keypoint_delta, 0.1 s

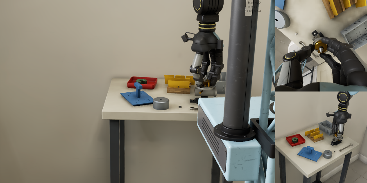R 247 476 1591, 2 100 3, 68 -3 74, 41, tips 0 -33 176, 30 9 177, 0 31 178, -30 6 178. Camera 1426, 0 31 95, 100 -1 0

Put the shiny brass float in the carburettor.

R500500500497500497503499503t500499500i500500500m500501500r500501500
